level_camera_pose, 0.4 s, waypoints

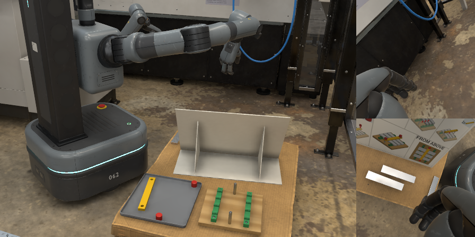R 248 516 1612, 24 73 63, -57 64 -52, 41, tips 17 18 124, 26 76 125, 6 76 124, -13 40 67. L -115 543 2023, 0 100 0, -77 0 -64, 96, tips 17 13 122, 29 -106 123, 6 -107 125, -18 -107 121. Base. Camera 1000, 0 43 90, 100 -1 0
R562629653524573563443564448041t500500500i500500500m500500500r500500500 L471636756500600500423500436096t500500500i500500500m500500500r500500500 B500500500

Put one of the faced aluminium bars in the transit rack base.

R560651643514588545451546426033t500506499i500497499m500496499
